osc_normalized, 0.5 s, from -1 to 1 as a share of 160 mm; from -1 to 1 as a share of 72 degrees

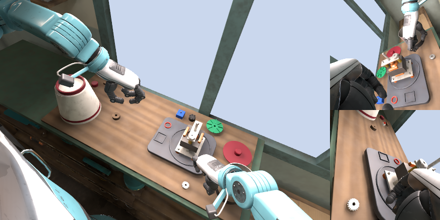R 431 -213 74, 0 1 -100, 49 87 1, 20, tips 16 22 106, 17 71 108, 6 44 75. L 405 64 235, 0 -1 -100, -67 75 0, 4, tips 17 -33 106, 18 -61 108, 6 -43 74. Base. Camera 165 -236 657, 53 37 -76, 63 -78 7

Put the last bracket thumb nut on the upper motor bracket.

[-0.064, 0.072, -0.160, -0.001, 0.001, 0.008, 0.61, 0.001, 0.001, 0.000, 0.003, 0.002, 0.000, -0.001, 0.002, 0.003, 0.002, 0.000, 0.002, 0.000, 0.000, 0.000, 0.90, 0.000, 0.000, 0.000, 0.000, 0.000, 0.000, 0.000, 0.000, 0.000, 0.000, 0.000, 0.000]
